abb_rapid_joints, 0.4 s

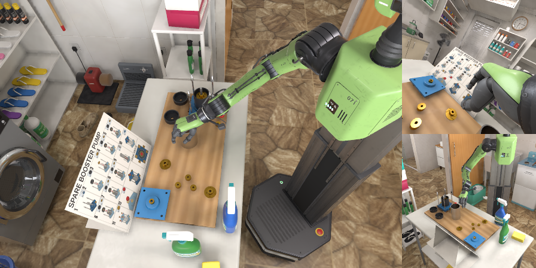R joints -16 38 110 -32 47, 488 -343 208, 47 0 -88, 86 -22 45, 19, tips 15 23 124, 15 70 125, 6 44 75, -10 40 66. Torso joints 909. Base. Camera 637 243 1169, -21 -50 -84, -88 48 -7
MoveAbsJ [-16.1,37.6,110.0,-32.4,47.0], vmax, fine, tool0;
g_MoveTo 19.4;
Set_thumb [15.3,22.7,124.3];
Set_index [15.4,70.4,125.3];
Set_middle [6.5,43.8,74.5];
Set_ring [-9.8,40.4,66.2];
Set_torso [909.0];
Set_base [0.0,0.0,0.0];

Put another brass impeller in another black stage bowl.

MoveAbsJ [-3.5,31.0,93.1,-39.0,46.6], vmax, fine, tool0;
g_MoveTo 19.3;
Set_thumb [15.1,22.5,124.3];
Set_index [15.4,70.9,125.3];
Set_middle [5.6,43.9,74.2];
Set_ring [-9.8,40.4,66.3];
